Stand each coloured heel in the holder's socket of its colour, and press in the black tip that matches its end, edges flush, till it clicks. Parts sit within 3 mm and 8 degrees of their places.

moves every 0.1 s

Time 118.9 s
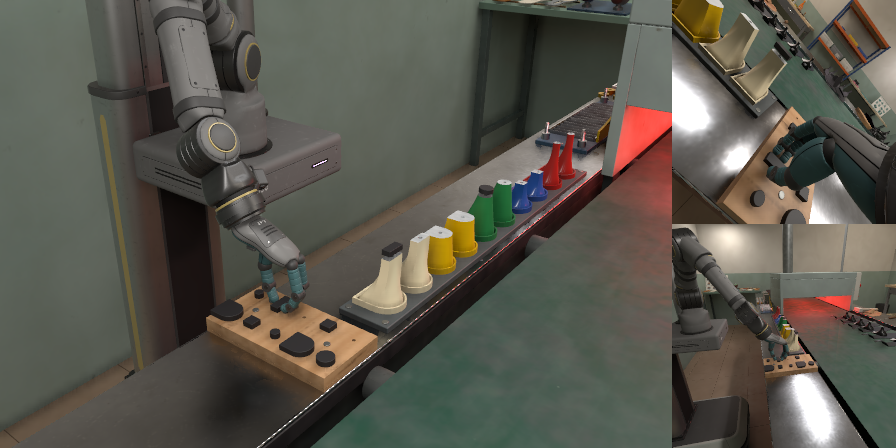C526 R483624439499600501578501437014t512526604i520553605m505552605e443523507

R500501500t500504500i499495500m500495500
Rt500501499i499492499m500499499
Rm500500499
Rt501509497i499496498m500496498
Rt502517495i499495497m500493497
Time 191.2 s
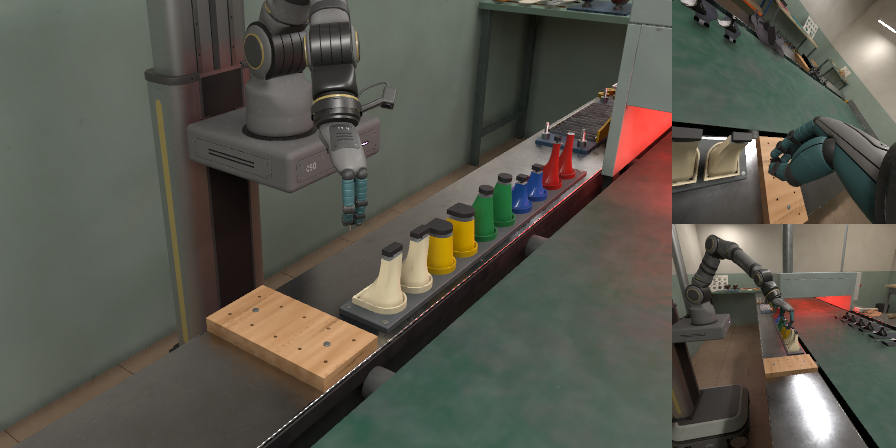C526 R506597447500600500511500401004t513530604i520547606m505548605e494517544

R555490555
R555492555
R554494555
R554496555
R555497556
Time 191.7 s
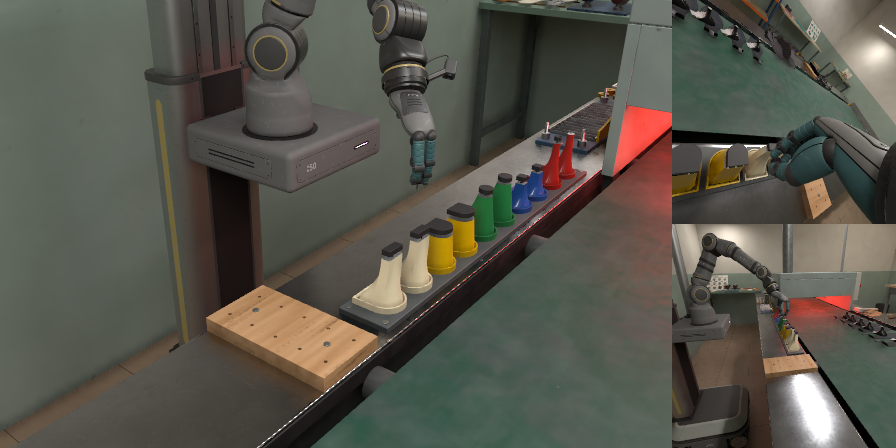C526 R532593475500600500511500401004t513530604i520547606m505548605e500512564

R555498556
R555499556
R555499555
R555500556500500499500e516511536
R555500556i498490496m500493497
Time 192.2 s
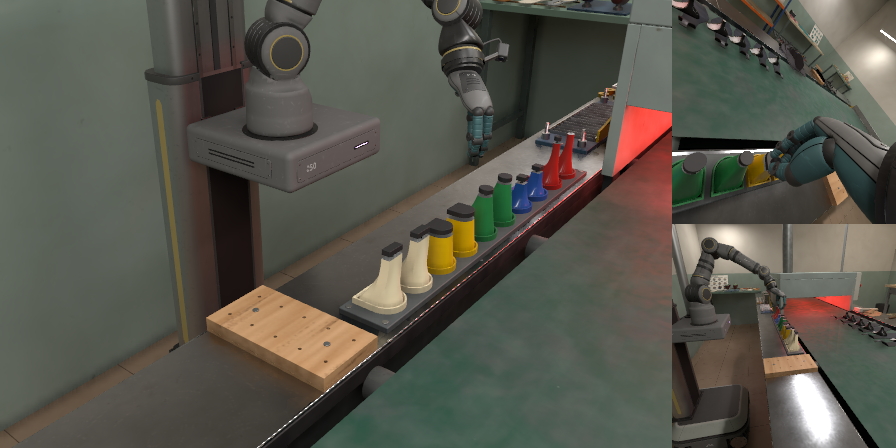C526 R554593498500600500511500401004t513530604i520547606m505548605e506514581

R555500556
R554501555
R554502554
R554502555
R553502554
